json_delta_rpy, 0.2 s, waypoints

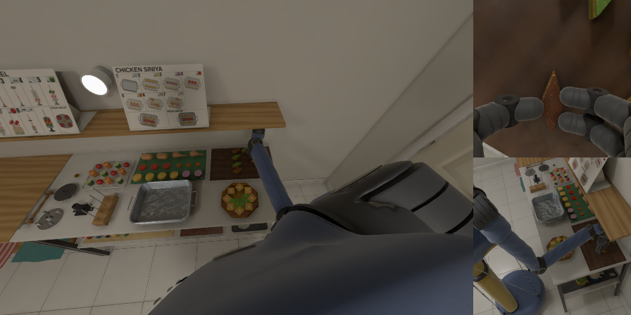R 678 -497 41, 0 0 -100, 99 16 0, 16, tips 0 -21 158, 15 17 159, -15 18 160. Base. Head -29 52. Camera 122 -43 949, 54 -30 -79, -48 -88 0

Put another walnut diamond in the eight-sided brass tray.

{"arm": {"position": {"x": -12.5, "y": 29.3, "z": 0.0}, "rotation": {"roll": 0.5, "pitch": 0.1, "yaw": 2.7}, "grip": 0.01, "thumb": {"thumb_x": 0.0, "thumb_y": 4.4, "thumb_z": -2.5}, "index": {"index_x": 0.0, "index_y": -2.6, "index_z": -1.2}, "middle": {"middle_x": 0.0, "middle_y": -2.9, "middle_z": -1.5}}, "head": {"pan": 0.1, "tilt": 0.0}}
